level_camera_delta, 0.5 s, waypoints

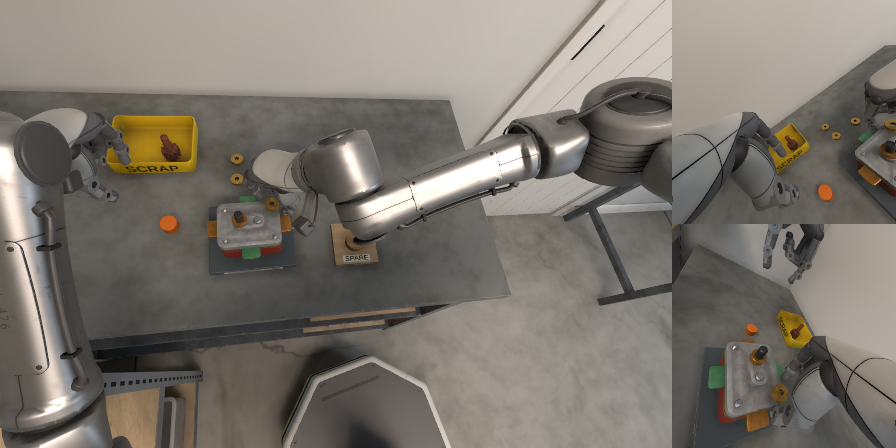R -35 551 278, 0 100 0, -85 0 52, 23, tips 14 24 134, 16 80 135, 7 47 79, -11 43 71. L -253 457 259, 10 99 1, 0 1 -100, 29, tips 13 -20 134, 16 -82 136, 7 -47 80, -11 -44 71. Base. Camera 1506, 14 91 40, 99 -15 0

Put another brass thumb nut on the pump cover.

R497482564500472500499t500500500i500499500m500500500r500500500 L500500500t500501500i500500500m500500500r500500499 B500500500
